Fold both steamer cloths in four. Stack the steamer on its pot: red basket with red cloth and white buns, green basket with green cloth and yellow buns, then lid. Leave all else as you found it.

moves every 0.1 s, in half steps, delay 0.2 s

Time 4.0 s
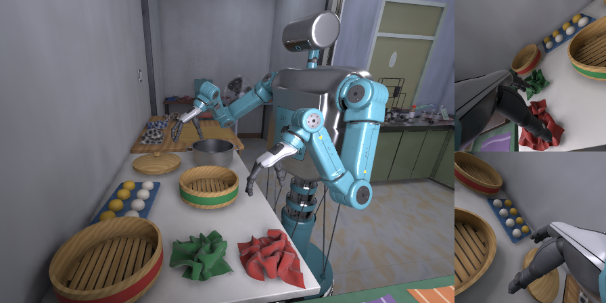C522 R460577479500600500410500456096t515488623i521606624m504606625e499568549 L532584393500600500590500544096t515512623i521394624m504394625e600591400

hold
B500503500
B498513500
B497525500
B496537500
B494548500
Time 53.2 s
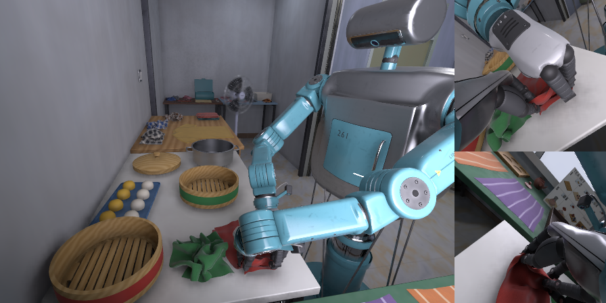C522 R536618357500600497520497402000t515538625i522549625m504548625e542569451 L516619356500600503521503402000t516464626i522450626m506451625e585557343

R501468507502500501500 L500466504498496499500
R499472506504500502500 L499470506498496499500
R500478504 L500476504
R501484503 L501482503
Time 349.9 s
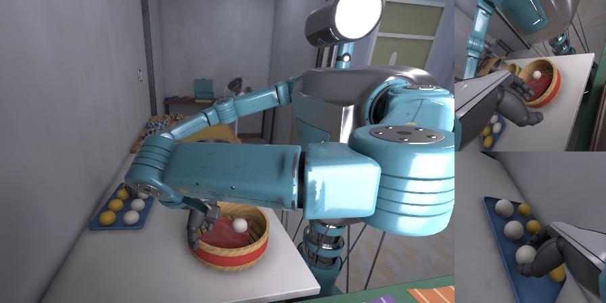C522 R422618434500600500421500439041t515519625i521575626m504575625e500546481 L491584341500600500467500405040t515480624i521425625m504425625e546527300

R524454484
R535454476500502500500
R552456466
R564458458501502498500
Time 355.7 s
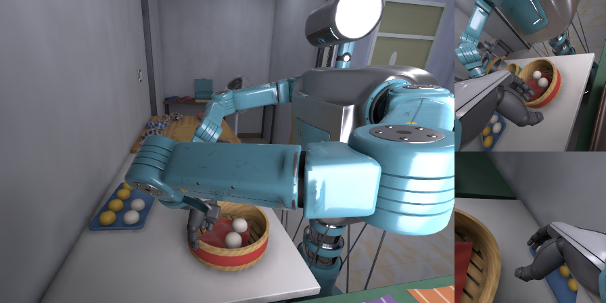C522 R464598397499600499415498448057t515511625i521583625m504583625e498537481 L491584341500600500467500405040t515480624i521425625m504425625e546527300

R406506546499500502500e500498509
R408512545
R411520544
R417530540499500502500
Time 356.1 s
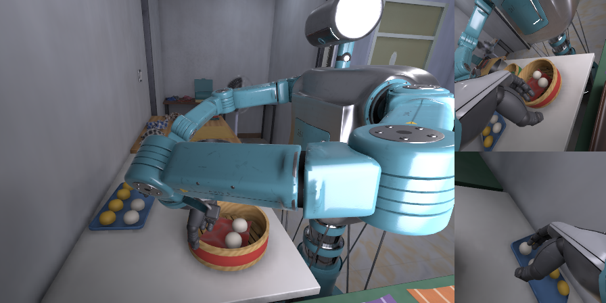C522 R444599407498600499415498447057t515511625i521583625m504583625e497536484 L491584341500600500467500405040t515480624i521425625m504425625e546527300

R428540534
R444544528499500502500
R463546519
R480548511
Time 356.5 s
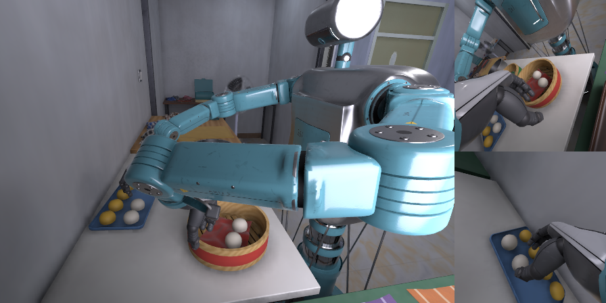C522 R428606415498600499415497447057t515511625i521583625m504583625e498539480 L491584341500600500467500405040t515480624i521425625m504425625e546527300

R489552504
R495556502
R498548499
R500526500
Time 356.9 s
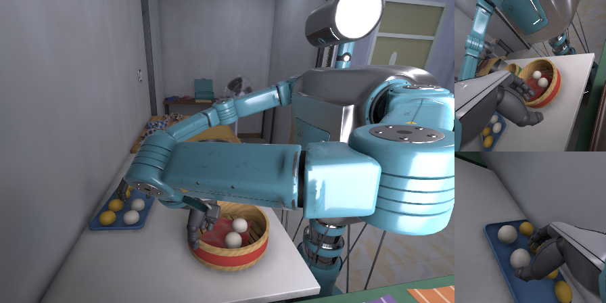C522 R424616417498600498415497447057t515511625i521583625m504583625e500545473 L491584341500600500467500405040t515480624i521425625m504425625e546527300

hold
hold
hold
Rt500502500i500497500m500497500
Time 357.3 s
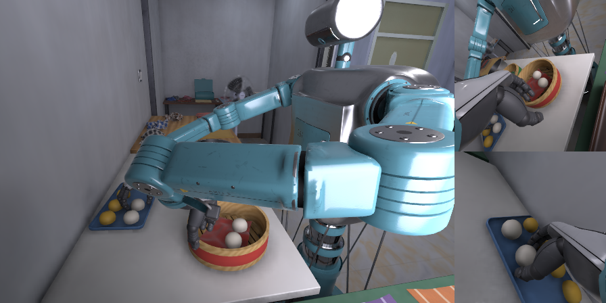C522 R424621417497600498415497447057t515511625i521583625m504583625e501549469 L491584341500600500467500405040t515480624i521425625m504425625e546527300

Rt500505500i500495500m500495500
hold
Rt500504500i500495500m500495500
Rt500504500i500495500m500495500
Rt500504500m500495500
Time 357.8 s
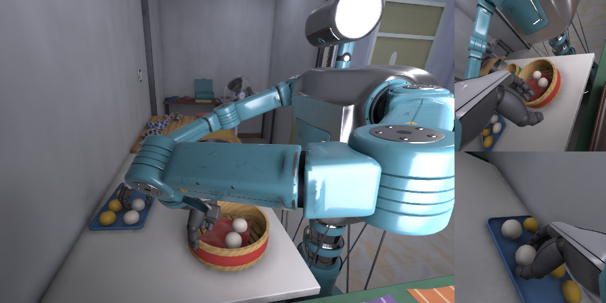C522 R424621417497600498415497447048t515515625i521578625m504579625e501549469 L491584341500600500467500405040t515480624i521425625m504425625e546527300

Rt500499499i500501500m500495500
Rm500495500
Rt500504499i500498500m501500500
Rt500506500
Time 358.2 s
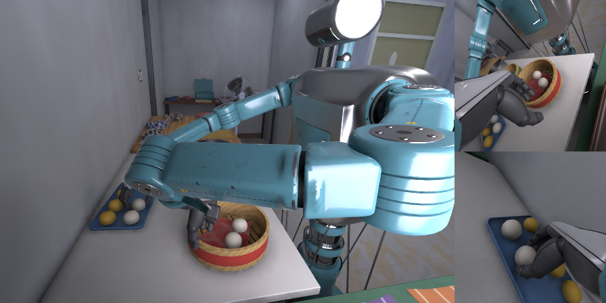C522 R424621417497600498415497448044t515515624i521576625m504573625e501549469 L491584341500600500467500405040t515480624i521425625m504425625e546527300

Rm500502500
Rt500504500m500499499
Rt500503500
hold
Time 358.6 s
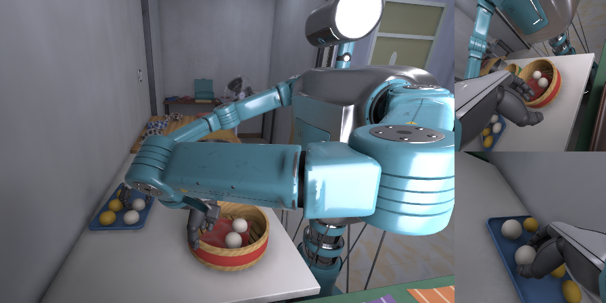C522 R424621417497600498415497448042t515517624i521576625m504575626e501549469 L491584341500600500467500405040t515480624i521425625m504425625e546527300

Ri500498500
hold
R500488500
R501466498
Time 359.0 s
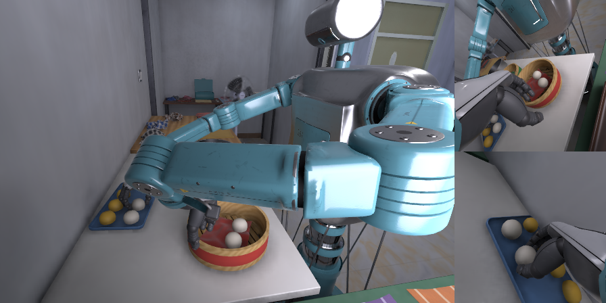C522 R424621417497600498415497448042t515517624i521575625m504574625e501549469 L491584341500600500467500405040t515480624i521425625m504425625e546527300

R503450497e487466536
R509448500e486462537
R519450495
R533448490
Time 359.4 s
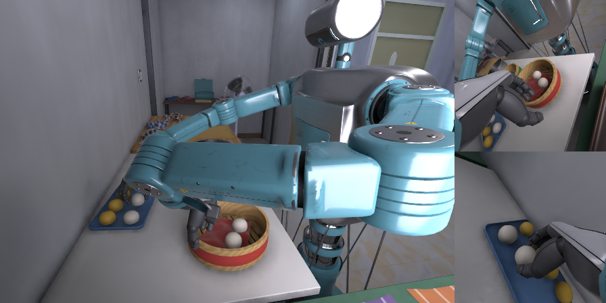C522 R424614417497600498415497448042t515518624i521575625m504574625e500545473 L491584341500600500467500405040t515480624i521425625m504425625e546527300

R548448484
R563450481
R576458476
R583472475
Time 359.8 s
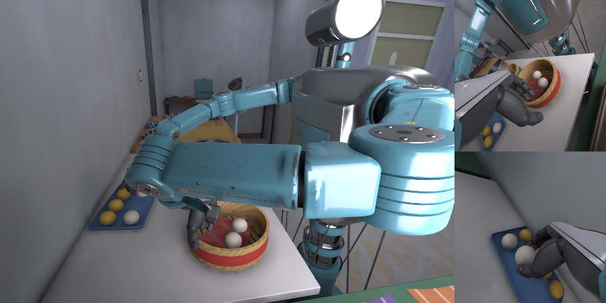C522 R432603415497600498415496448041t515518624i521575625m504574625e498538482 L491584341500600500467500405040t515480624i521425625m504425625e546527300

R588484473
R593492471e503498514
R600496469e501500507
R603496468500500500500e501504498
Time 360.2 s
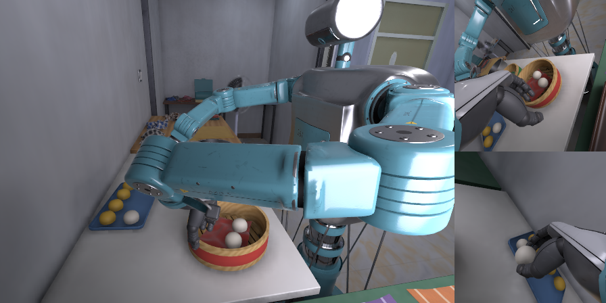C522 R449598409497600498415496448041t515518624i521575625m504574625e498536489 L491584341500600500467500405040t515480624i521425625m504425625e546527300

R605498469e500510491
R603496468e499512482
R599498469e500514476
R591500472e500514470
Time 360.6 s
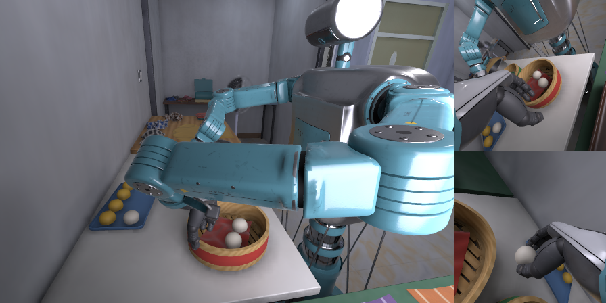C522 R470597403496600498415496448041t515518624i521575625m504574625e498536490 L491585341500600500467500405040t515480624i521425625m504425625e546527300

R587510475e500518465
R583522475e503526462
R573536477e508534462
R555544483e511536470
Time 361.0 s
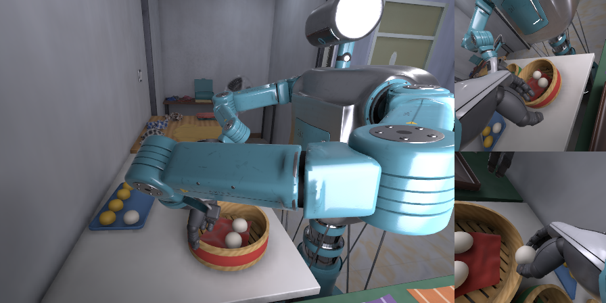C522 R489598397497600498415496448041t515518624i521575625m504574625e498540484 L491585341500600500467500405040t515480624i521425625m504425625e546527300

R534550491e511536481
R516552494e511532490
R507556499e511530494
R503556499e512528497
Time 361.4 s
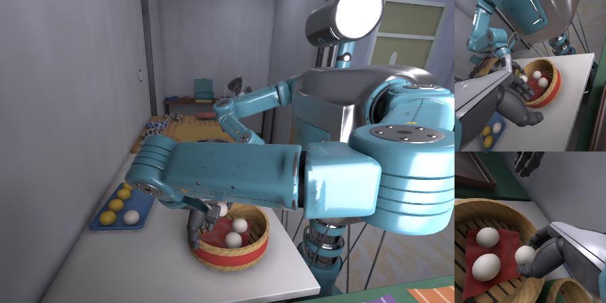C522 R499607394497600498415496448041t515518624i521575625m504574625e500547478 L491585341500600500467500405040t515480624i521425625m504425625e546527300

R502546501e510524498
R500522500
hold
hold
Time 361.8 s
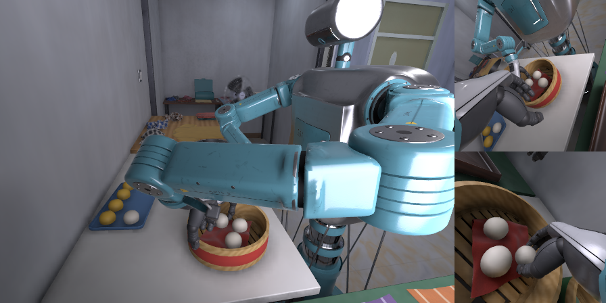C522 R500617394497600498415497448041t515518624i521575625m504574625e502552477 L491584341500600500467500405040t515480624i521425625m504425625e546527300

hold
Ri500498500m500499500
Rt500501500i500499500
R500500500t500499500i500501500m500501500
Rt500498500i500502500m500502500
Rt500498500i500503500m500503500
Rt500497500i500503500m500503500
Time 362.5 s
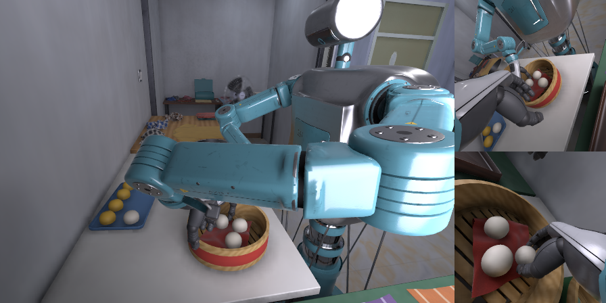C522 R500617394497600498415497448042t515518624i521575626m504574625e503553477 L491584341500600500467500405040t515480624i521425625m504425625e546527300

Rt500494500i500506500m500506500
Rm500506500
Ri500504500
hold
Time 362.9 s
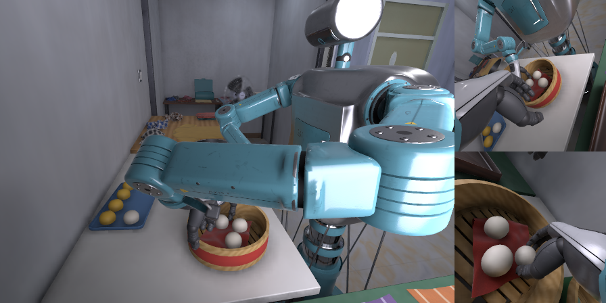C522 R500617394497600498415497448049t515514625i521579626m504578625e503553477 L491584341500600500467500405040t515480624i521425625m504425625e546527300

R500496500
R498476499
R498452499
R497442501
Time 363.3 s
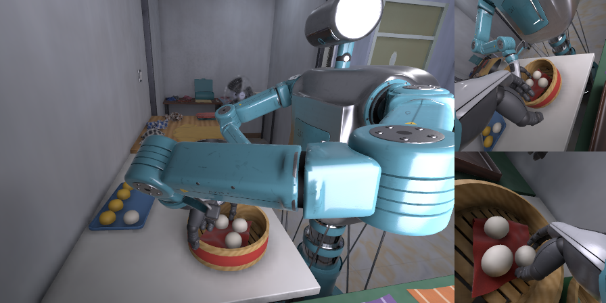C522 R500617394497600498415497448056t515511624i521583626m504582625e503553477 L491584341500600500467500405040t515480624i521425625m504425625e546527300

R493444501e488466503
R478450501e488464508
R457454503499500502500e488464512
R434462506e489466519
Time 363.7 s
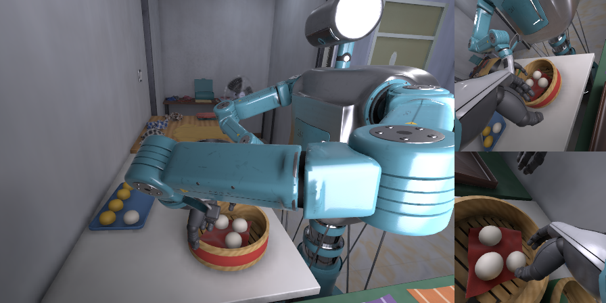C522 R499606394497600498415496448057t515511624i521583626m504583625e500548478 L491584341500600500467500405040t515480624i521425625m504425625e546527300

R414470506499500502500e492468523
R405482507497500501500e496476520
R401494507497500503500e497484516
R396502509498500504500e498490510
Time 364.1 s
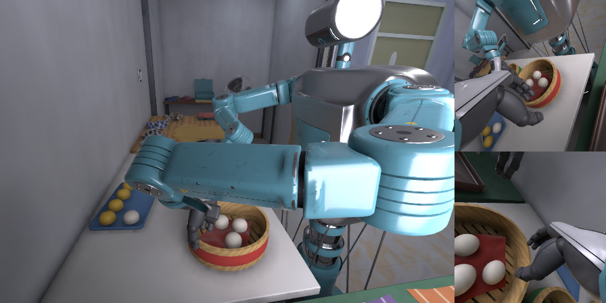C522 R487598395496600498415495448057t515511624i521583626m504583625e498541481 L491584341500600500467500405040t515480624i521425625m504425625e546527300

R391502510498500506500e497490501
R389502509
R391504510497500503500
R396504509497500503500
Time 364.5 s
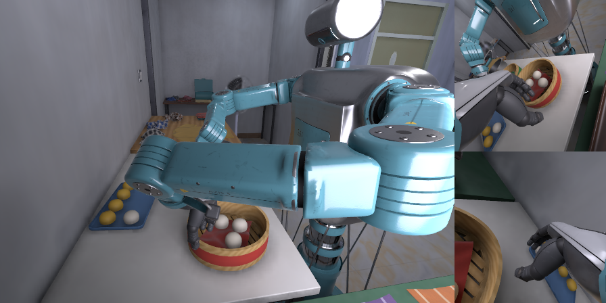C522 R465598397494600496415493448057t515511624i521583626m504583625e498538483 L491584341500600500467500405040t515480624i521425625m504425625e546527300

R401508507498500506500
R405520507
R410536507498500504500e503514447
R425546507e508520442
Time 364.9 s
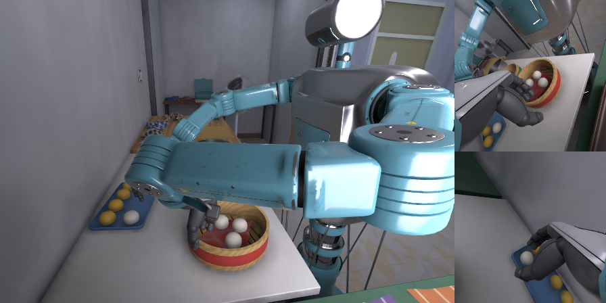C522 R443599398492600495415490448057t515511624i521583626m504583625e497537479 L491584341500600500467500405040t515480624i521425625m504425625e546527300

R444550504498502504500e513528440
R467552501
R485554500499500502500
R494558498
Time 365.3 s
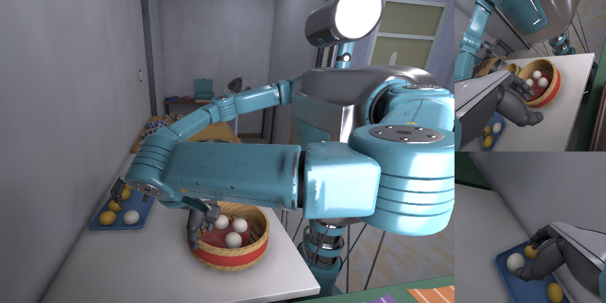C522 R427607400490599494415489448057t515511624i521583626m504583625e499541468 L491584341500600500467500405040t515480624i521425625m504425625e546527300

R497556497
R499538497
R500516500
hold
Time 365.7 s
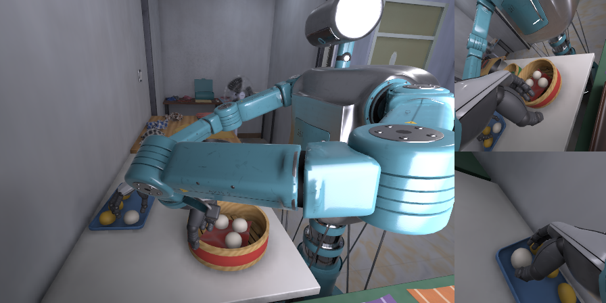C522 R425618400490599493415488448057t515511624i521583626m504583625e503548458 L491584341500600500467500405040t515480624i521425625m504425625e546527300

hold
hold
Rt500506500i500495500m500495500
hold
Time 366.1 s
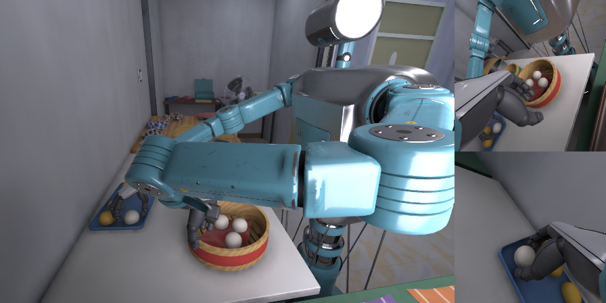C522 R425620400490599493415488448057t515511624i521583626m504583625e504549456 L491584341500600500467500405040t515480624i521425625m504425625e546527300

Rt500506500i500495500
Rt500504500i500495500m500495500
Rt500504500i500495500
Rt500504500i500498500m500496500
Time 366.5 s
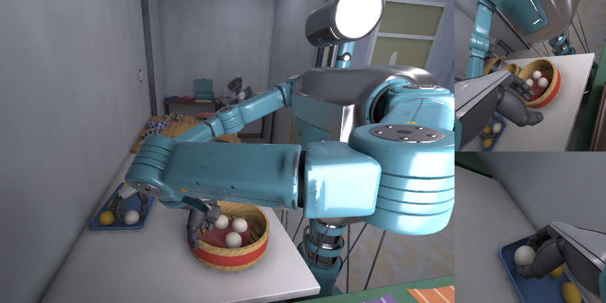C522 R425620400490599494415488448046t515516625i521578626m504578625e504549456 L491584341500600500467500405040t515480624i521425625m504425625e546527300

Rt500499500i500500499m500496501
Rt500501499i500498499m500501500
Rt500504500i500496500m500500499
Rt500505499i500497500m500501499
Rm500499500
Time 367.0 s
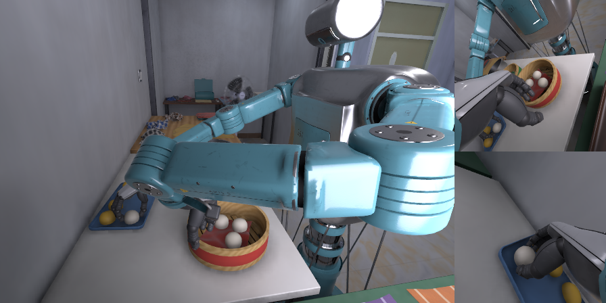C522 R425620400490599494415488448043t515516624i521575625m504574625e504549456 L491584341500600500467500405040t515480624i521425625m504425625e546527300

hold
Rt500503500
hold
hold
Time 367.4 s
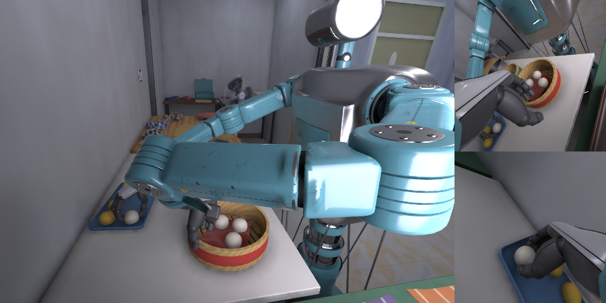C522 R425620400490599493415488448042t515518624i521575625m504574625e504549456 L491584341500600500467500405040t515480624i521425625m504425625e546527300

R500478500
R503456499
R506444501
R514446497
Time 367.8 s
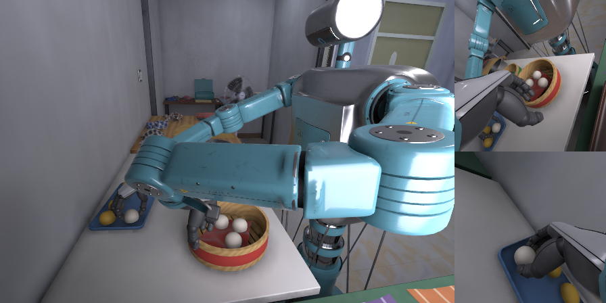C522 R425617400489599494415488448041t515518624i521575625m504574625e503549457 L491584341500600500467500405040t515480624i521425625m504425625e546527300

R527446492e480462546
R542446488
R560450482i500497500m500499500
R575456478
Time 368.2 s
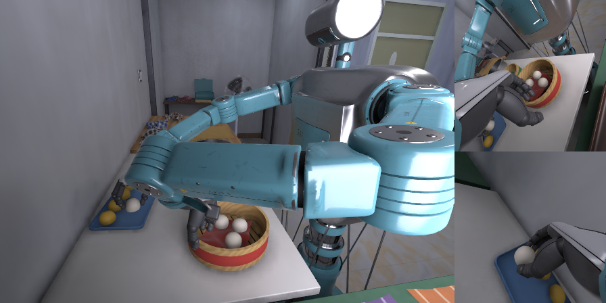C522 R429606398489599494415487448041t515518624i521575625m504574625e499542467 L491585341500600500467500405040t515480624i521425625m504425625e546527300

R585470476
R588482473
R593492471e499498506
R600494469e501500498
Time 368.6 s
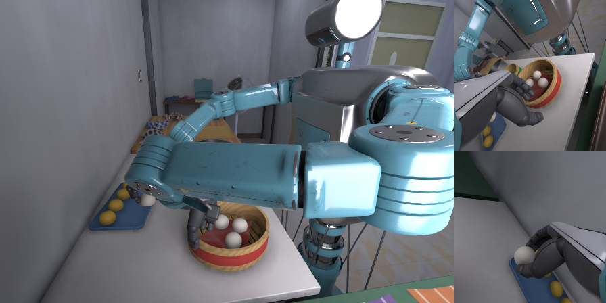C522 R445598394489599493415487448041t515518624i521574625m504574625e497537476 L491584341500600500467500405040t515480624i521425625m504425625e546527300

R605496469t501504500i500497500m500499500e501506492
R605498469e503510484
R600500469e502512475
R595502472e504512471
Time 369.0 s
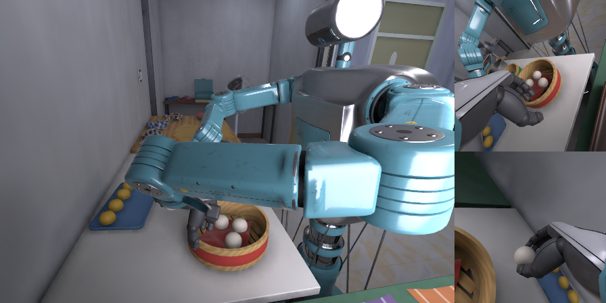C522 R465597388489599493415487448040t515518625i521574626m504574625e498538476 L491584341500600500467500405040t515480624i521425625m504425625e546527300

R590512474e506516466
R583522475
R568536479
R550548485
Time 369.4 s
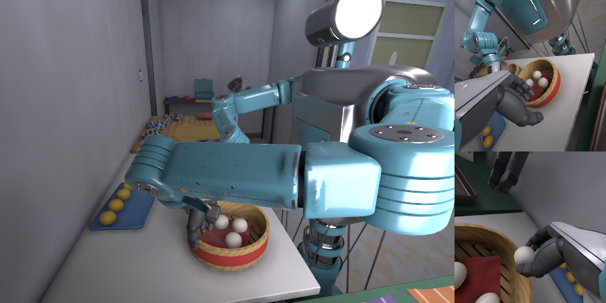C522 R485598382489599493415487448040t516519625i521574626m504573625e498540471 L491584341500600500467500405040t515480624i521425625m504425625e546527300

R527552492
R512554497
R504556500
R502554501e511524494
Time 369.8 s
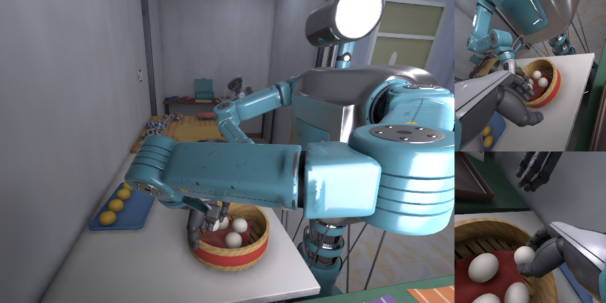C522 R494608379490599494415488448039t516519625i521574626m504573625e501548466 L491584341500600500467500405040t515480624i521425625m504425625e546527300

R500536500
hold
hold
hold
